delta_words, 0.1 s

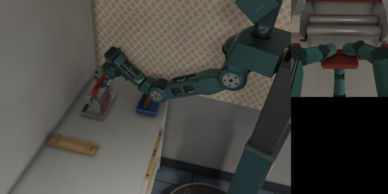R -183 873 1201, -49 86 15, -64 -24 -73, 20, tips 0 -14 149, 13 7 149, -22 13 153. Base. Camera 1025, 3 62 78, 100 -5 0

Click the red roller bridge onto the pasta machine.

R left 11 down 1 near 4 tipnear 3 tipright 6 close 15t500511494i485491490m526484485 B500500500
